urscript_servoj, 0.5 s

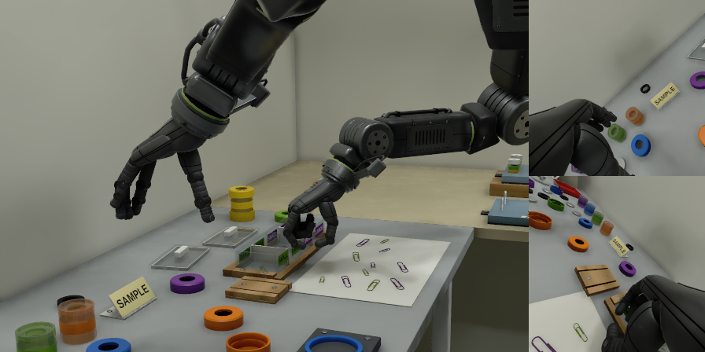R joints 4 27 -45 107 19 -50 19, 382 -29 42, -6 18 -98, 85 53 5, 5, tips 15 27 90, 15 53 92, 6 36 61, -8 35 53, -18 33 48. L joints 60 78 -90 125 30 -51 70, 439 301 182, 0 0 -100, -100 0 0, 81, tips 13 10 103, 18 -89 104, 3 -90 105, -11 -90 102, -24 -88 86. Torso joints 857. Camera 16 1004 385, 39 -90 -20, -92 -39 -3
servoj([0.0673, 0.4654, -0.7806, 1.8724, 0.3378, -0.8669, 0.3333]) # right
rq_move(238) # right
set_thumb([0.015, 0.027, 0.090]) # right
set_index([0.015, 0.053, 0.092]) # right
set_middle([0.006, 0.036, 0.061]) # right
set_ring([-0.008, 0.035, 0.053]) # right
set_little([-0.018, 0.033, 0.048]) # right
servoj([1.0502, 1.3659, -1.5704, 2.1817, 0.5322, -0.8894, 1.2161]) # left
rq_move(0) # left
set_thumb([0.013, 0.010, 0.103]) # left
set_index([0.018, -0.089, 0.104]) # left
set_middle([0.003, -0.090, 0.105]) # left
set_ring([-0.011, -0.090, 0.102]) # left
set_little([-0.024, -0.088, 0.086]) # left
set_torso([0.857])

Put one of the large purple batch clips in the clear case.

servoj([-0.3263, 0.4893, -0.7586, 2.0465, -0.0206, -0.7724, 0.4739]) # right
set_index([0.014, 0.053, 0.092]) # right
set_middle([0.006, 0.036, 0.062]) # right
set_ring([-0.008, 0.033, 0.055]) # right
set_little([-0.018, 0.033, 0.049]) # right
servoj([1.0507, 1.3634, -1.5704, 2.1789, 0.5332, -0.8898, 1.2151]) # left
